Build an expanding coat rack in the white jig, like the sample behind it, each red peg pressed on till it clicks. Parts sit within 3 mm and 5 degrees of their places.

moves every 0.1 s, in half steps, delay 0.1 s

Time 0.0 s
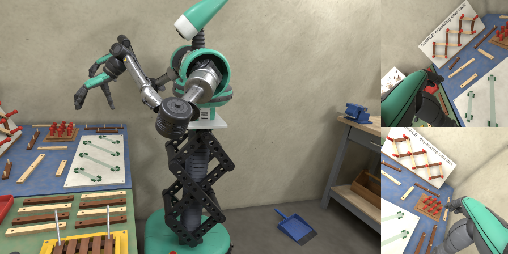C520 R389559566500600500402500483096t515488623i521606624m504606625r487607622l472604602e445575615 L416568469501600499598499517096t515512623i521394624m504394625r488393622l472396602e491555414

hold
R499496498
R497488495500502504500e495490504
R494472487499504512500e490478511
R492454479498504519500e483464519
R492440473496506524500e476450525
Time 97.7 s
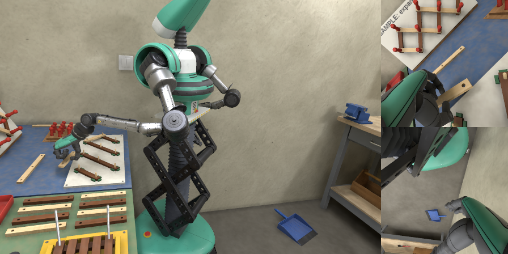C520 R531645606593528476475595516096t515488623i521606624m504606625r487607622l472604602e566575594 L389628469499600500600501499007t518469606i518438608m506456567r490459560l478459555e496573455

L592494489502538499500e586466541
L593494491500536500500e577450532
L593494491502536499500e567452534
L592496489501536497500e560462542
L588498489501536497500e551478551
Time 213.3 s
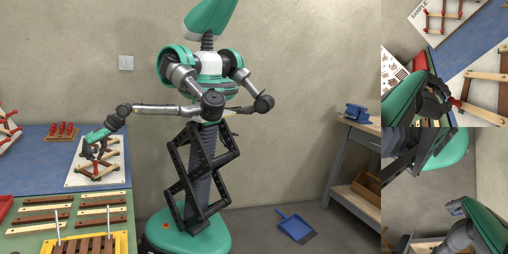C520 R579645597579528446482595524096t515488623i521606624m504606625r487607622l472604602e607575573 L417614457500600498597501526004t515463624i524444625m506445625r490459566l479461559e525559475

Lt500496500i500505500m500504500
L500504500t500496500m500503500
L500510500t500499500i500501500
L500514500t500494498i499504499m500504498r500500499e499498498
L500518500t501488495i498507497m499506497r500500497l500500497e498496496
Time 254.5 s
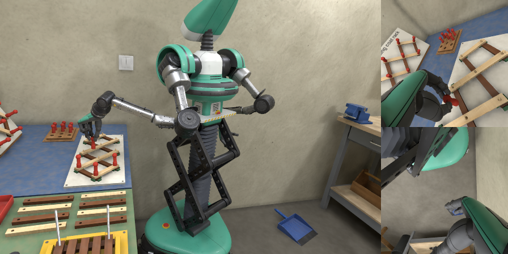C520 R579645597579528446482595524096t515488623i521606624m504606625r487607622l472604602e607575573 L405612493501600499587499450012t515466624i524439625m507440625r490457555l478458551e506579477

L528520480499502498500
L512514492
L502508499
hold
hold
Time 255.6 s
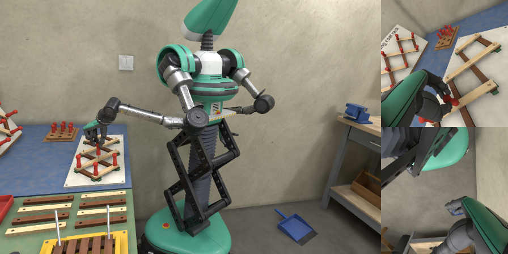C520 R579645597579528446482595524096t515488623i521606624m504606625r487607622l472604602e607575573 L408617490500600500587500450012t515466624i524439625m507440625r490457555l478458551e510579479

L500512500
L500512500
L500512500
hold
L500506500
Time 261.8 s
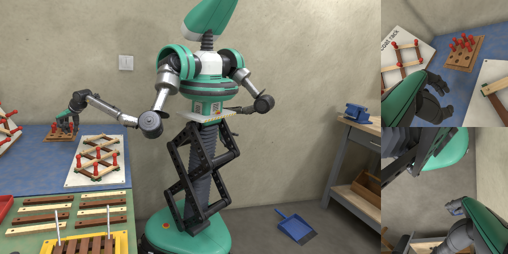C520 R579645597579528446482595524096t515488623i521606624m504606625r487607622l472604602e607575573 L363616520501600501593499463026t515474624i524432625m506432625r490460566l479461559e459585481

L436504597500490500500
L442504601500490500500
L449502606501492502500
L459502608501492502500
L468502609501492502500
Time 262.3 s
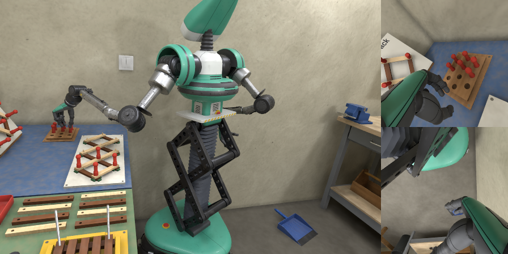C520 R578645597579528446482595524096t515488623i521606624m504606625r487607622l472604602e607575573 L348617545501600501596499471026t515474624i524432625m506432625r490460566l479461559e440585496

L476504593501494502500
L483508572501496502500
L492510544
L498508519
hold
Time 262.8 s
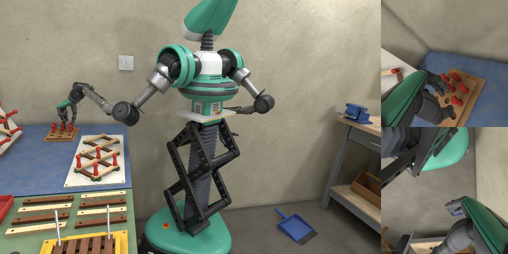C520 R578645597579528446482595524096t515488623i521606624m504606625r487607622l472604602e607575573 L343619563501600501597499475026t515474624i524432625m506432625r490460566l479461559e434585507

hold
hold
L501518502
L500534504498500501500
L501540502
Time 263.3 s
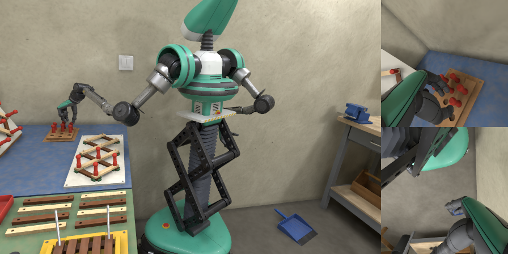C520 R579645597579528446482595524096t515488623i521606624m504606625r487607622l472604602e607575573 L343621563501600501597500475026t515474624i524432625m506432625r490460566l479461559e434586508

L500528500
L502516499
hold
L500502500
Lt500498500i500502500m500503500
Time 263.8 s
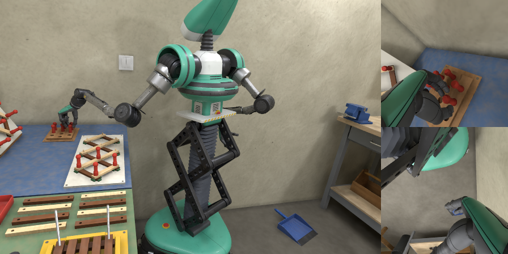C520 R579645597579528446482595524096t515488623i521606624m504606625r487607622l472604602e607575573 L343626563500600500597500475026t515474624i524432625m506432625r490460566l479461559e435587508

L500500500t500496500i500504500m500505500
Lm500505500
Lt500496500i500504500m500505500
Lt499497500i500504500m500505500
Lt499497500i500504500m500505500
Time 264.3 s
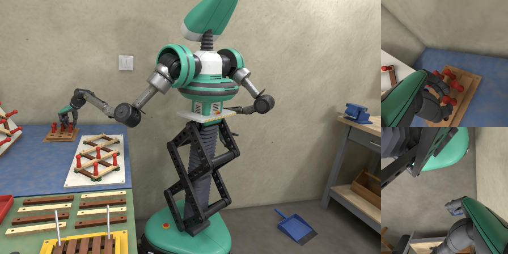C520 R579645597579528446482595524096t515488623i521606624m504606625r487607622l472604602e607575573 L343627563500600500597500475017t516470624i524437625m506438626r490460566l479461559e435587508

Lt499501500i500504500m500501499
Lt500501500i500504500m500500499
Li500504500
Lt500498500i500499500m500501500
Lt501492498i499501499m500503499r500500499
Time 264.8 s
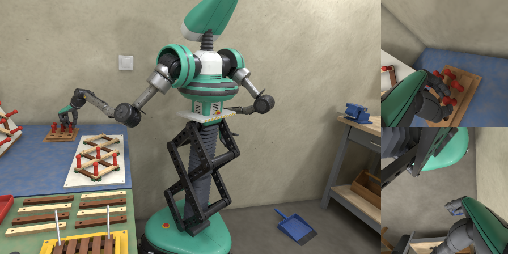C520 R579645597579528446482595524096t515488623i521606624m504606625r487607622l472604602e607575573 L343627563500600500597500475016t515471625i524442625m506439625r490460566l479461559e435587508

Lt501490498m500504499r500500497l500500498
L500498500i499504499m500505498l501500497
L500494500t500491498i499505499m500506498r500500497
L500486500t500490497i499506498m500506497r500500497l501499497
L500470500
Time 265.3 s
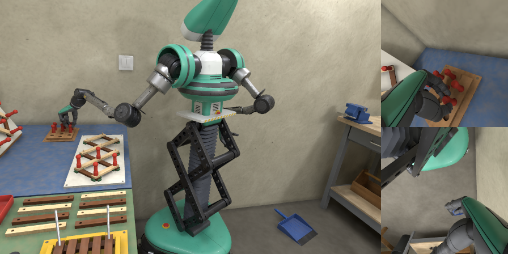C520 R579645597579528446482595524096t515488623i521606624m504606625r487607622l472604602e607575573 L343626563500600500597500475013t515469624i523441625m506440625r490460563l479461557e435587508

L500456500i500504498r500500497l500500498
L500446500r500500497l500500498
L500448500
L498464501
Li499504499r499499498l500499498
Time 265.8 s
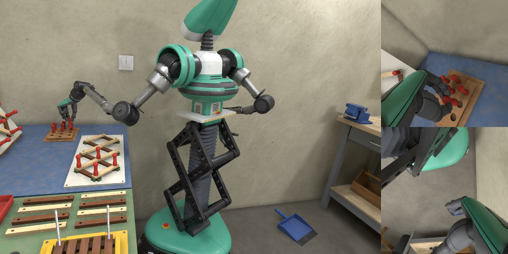C520 R579645597579528446482595524096t515488623i521606624m504606625r487607622l472604602e607575573 L343615563500600500597500475012t515468624i524442625m507440625r491460559l479461553e433584507

hold
hold
L517490490500510500500
L534482477500522500500r500498499l500499499
L548484466499532503500m499506498
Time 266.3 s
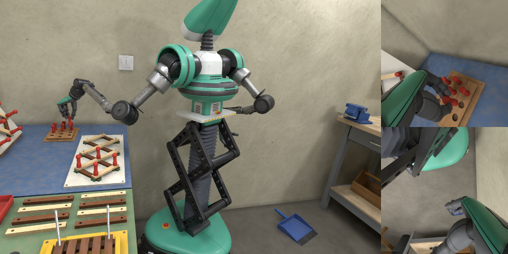C520 R578645597579528446482596524096t515488623i521606624m504606625r487607622l472604602e607575573 L345613562500600500596500471012t515468624i524442625m507440625r490459557l479460552e434584503

L555492463498538501500t501488496i499505498m499507497
L562498459498540501500t501486496i499506498m499508497
L563498456500540500500
L569500454499540498500t501486496i498506498m500509497
L573500449499540498500
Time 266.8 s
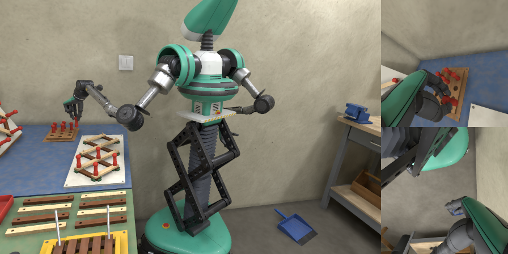C520 R579645597579528446482595524096t515488623i521606624m504606625r487607622l472604602e607575573 L360611552499600499581501441012t515468624i524442625m506440625r490457556l478459551e446584487

L582500445497542499500
L590500442497542499500
L594500437497540499500
L598502436499538498500e588498467
L600502435498536496500e594496473
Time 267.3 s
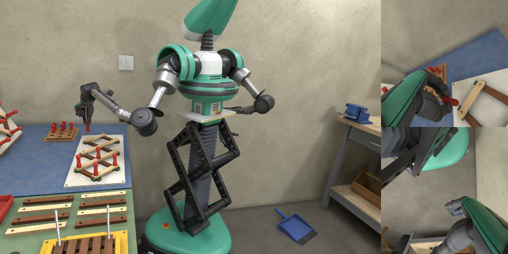C520 R579645597579528446482595524096t515488623i521606624m504606625r487607622l472604602e607575573 L382611537498600498555499416012t515468624i523442625m506440626r490457556l478459551e466582475

L601502434496534497500
L599500433496528497500
L599502433499524498500
L598502436499518498500
L593504440499514498500
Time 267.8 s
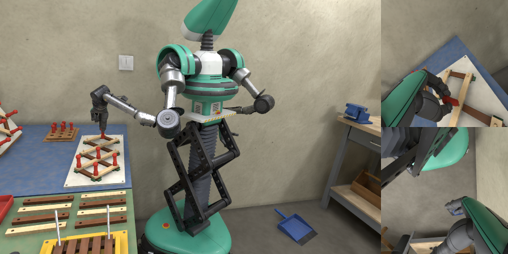C520 R579645597579528446482595524096t515488623i521606624m504606625r487607622l472604602e607575573 L407611521498600498531498405012t515468624i523442625m506440626r490457556l478459551e493578471

L572512455498508496500
L545520470498506496500
L522518485
L506512495t500491497i500504499m500507496
hold
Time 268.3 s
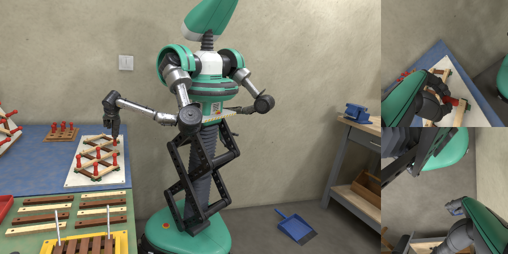C520 R579645597579528446482595524096t515488623i521606624m504606625r487607622l472604602e607575573 L421614512499600497525497403012t515468624i523442625m506440626r490457556l478459551e505575473

L500502500
Li499503499m500506497
hold
hold
L500502500501500497500
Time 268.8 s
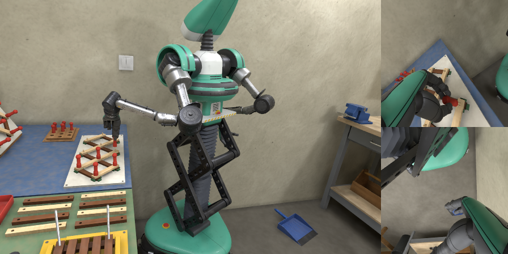C520 R579645597579528446482595524096t515488623i521606624m504606625r487607622l472604602e607575573 L421615512499600497525497403012t515469624i523442625m506440625r490457556l478459551e505575473

L503504501
L503508501501500497500
L502510499
L500510500
L500510500
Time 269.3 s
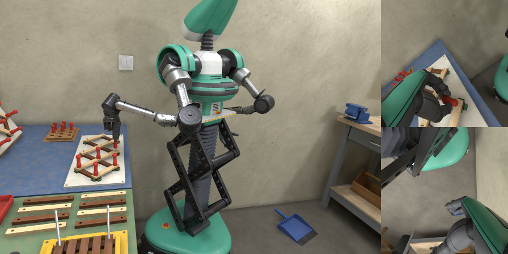C520 R579645597579528446482595524096t515488623i521606624m504606625r487607622l472604602e607575573 L421617512501600497525497403012t515469624i523442625m506440625r490457556l478459551e504576473

L500512500
L500512500
L500512500
L500512500t500489497i500504499m499507497
Lt500487497m499508497
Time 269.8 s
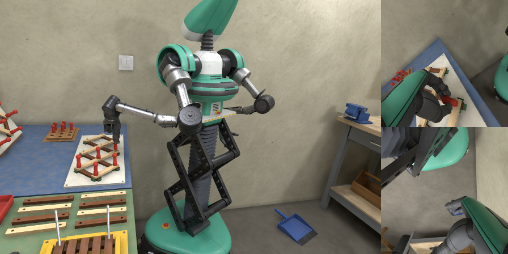C520 R579645597579528446482595524096t515488623i521606624m504606625r487607622l472604602e607575573 L421620512501600497525497403012t515468624i524442625m506440625r490457556l478459551e505576473

Lt500486496i499505499
Lt500486496
Li499505498
L500500500t501486496i499505498
hold
hold
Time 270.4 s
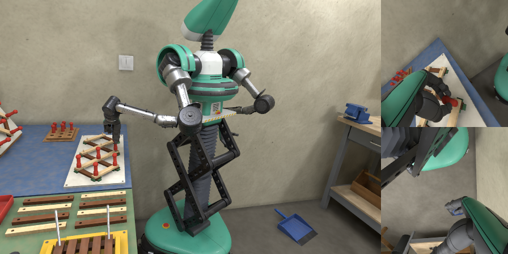C520 R579645597579528446482595524096t515488623i521606624m504606625r487607622l472604602e607575573 L421620512501600497525497403012t514468624i524442625m506440625r490457556l478459551e505576473

hold
L500500500
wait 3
Lt501487496
Lt500494498i499502499m500504498
Lt500501500i500499500m500500501
Lm500499500
Lt500501500i500498500m500498500
Lt500502500i500498500m500498499
Li500498500m500498500
Li500498500
Li500497500m500499500r500501502l500501501
L500486500i500497500m500499500r500503503l500502505
L496464497t501499500i500499500m501500500r500502506l501502509
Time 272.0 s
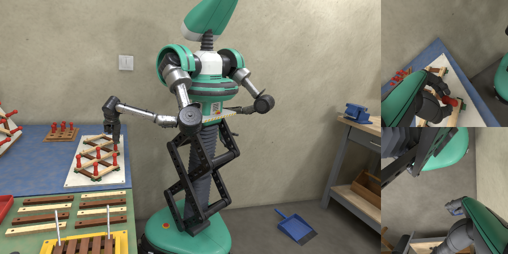C520 R579645597579528446482595524096t515488623i521606624m504606625r487607622l472604602e607575573 L421619512501600497526497403019t514471624i524437625m506436625r490459558l478460552e505576473

L496462497t501495500i500503500m501504500r500501508
hold
L500496500i500504500m500505500r500500504
Lt500496500i500504500m500505500
Li500504500m500505500
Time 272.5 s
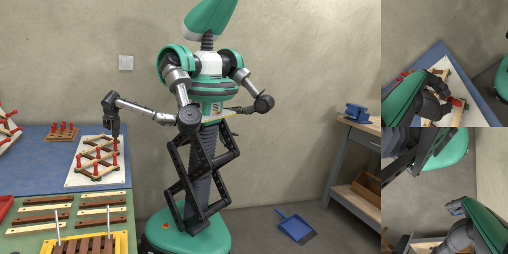C520 R579645597579528446482595524096t515488623i521606624m504606625r487607622l472604602e607575573 L421614512501600497525497403010t515466624i524441625m506442625r490460566l479461560e504575472

Lt500497500i500504500m500505500
Lt500496500i500504500m500505500
Li500504500m500505500
Lt500496500i500504500
Lt500496500i500504500
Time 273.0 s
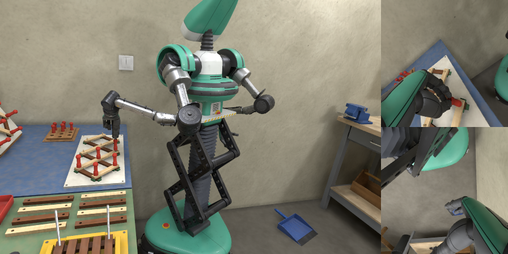C520 R579645597579528446482595524096t515488623i521606624m504606625r487607622l472604602e607575573 L421614512501600497525497403000t515461624i524447625m506449625r490460566l479461560e504575472

L500504500t500496500
L500510500t500498499i499501499m500502499
L500516500t500492497i499504498m499504498r500500498l500500498
L500518500t500494498i499503499r500500497
L500520500t500492498l500500497
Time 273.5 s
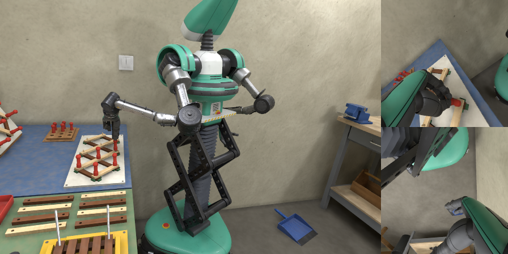C520 R579645597579528446482595524096t515488623i521606624m504606625r487607622l472604602e607575573 L421616512500600497525497403000t515459624i524450625m506452623r490460564l479461558e504575472

L500524500t501487495i498506498m500505498r500500497
L500524500t501490497i499504499m500502500r500500497l501500497
Lt501493498i499503499
Lr500499499l500499498
hold
hold
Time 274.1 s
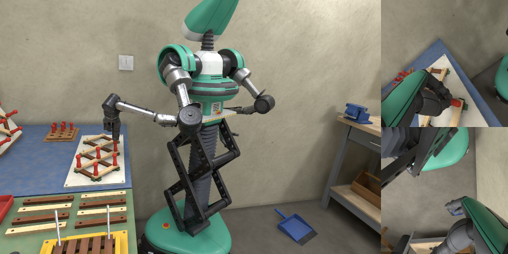C520 R579645597579528446482595524096t515488623i521606624m504606625r487607622l472604602e607575573 L421617512500600497525497403000t515459624i523450625m506453623r490459561l479460555e504576473

L496518500
L490518503
L489512505
L491504504l500500501
L486494509502498499500t500495498i500500499m500499500r500500501
L473482517t499503499i501492500m501491501r500500502l501501502
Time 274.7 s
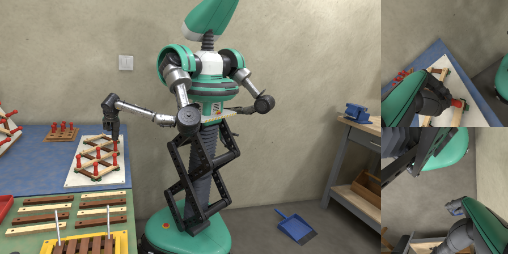C520 R579645597579528446482595524096t515488623i521606624m504606625r487607622l472604602e607575573 L420617513501600497526497403000t516460625i523450625m506453624r490459561l478460555e502576472

L452480534503496501500t499511500i501485501m501484501r500501503l501501504
L431490551501494502500t499515501i501485501m500484501r500501503
L417498564500492500500i500489501m500487501r500500502l500500502
L410502567500490500500t500506500i499495500r500500502l500500501
L408502568503490501500m500497500
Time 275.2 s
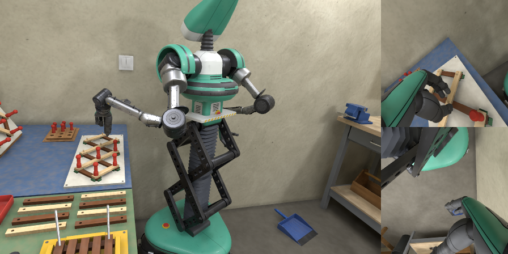C520 R579645597579528446482595524096t515488623i521606624m504606625r487607622l472604602e607575573 L404614524501600497530497405024t515473625i524434626m506434625r490460565l479461559e481581472

L408504568503492501500
L408502568501492502500
L408502568501490502500
L408504568502490504500
L408504568504490503500
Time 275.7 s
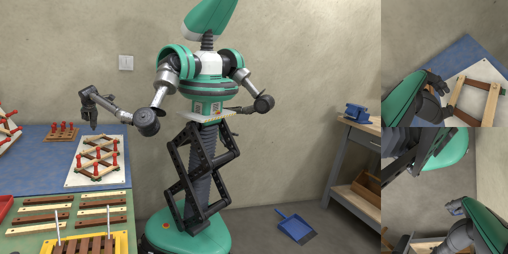C520 R579645597579528446482595524096t515488623i521606624m504606625r487607622l472604602e607575573 L381616542502600498538498408026t515474624i523433626m506432625r490460566l479461559e455581478

L409502570503492501500
L407502571501492502500
L409504570501490502500
L409504570504490503500
L410504567504492503500
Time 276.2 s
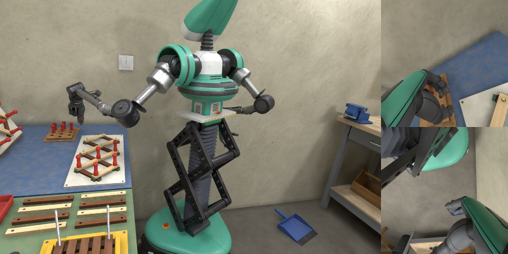C520 R579645597579528446482595524096t515488623i521606624m504606625r487607622l472604602e607575573 L357617559502600499545498411026t515474624i523433626m506432625r490460566l479461559e433578494

L414504566502492504500
L430504558501492502500
L448506545
L469508528
L486508513501498502500
